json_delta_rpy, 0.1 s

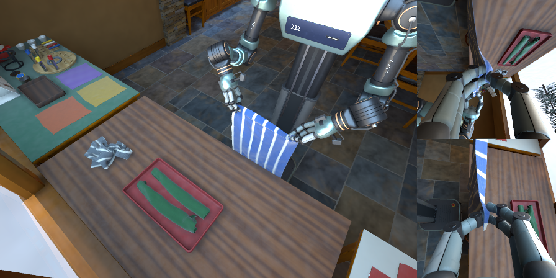R 403 -125 1125, 20 60 -77, 97 -1 25, 0, tips 0 -4 143, 12 7 145, -12 5 145. L 404 124 1126, 19 -61 -77, 98 16 12, 0, tips 0 4 143, 12 -2 145, -12 -4 145. Base. Camera 979 168 1724, -49 -38 -78, -61 79 0

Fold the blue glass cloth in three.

{"right": {"position": {"x": 7.1, "y": -0.7, "z": -3.6}, "rotation": {"roll": -0.6, "pitch": -0.2, "yaw": 0.1}}, "left": {"position": {"x": 6.2, "y": 0.0, "z": -3.2}, "rotation": {"roll": 0.5, "pitch": 0.1, "yaw": 0.1}}}
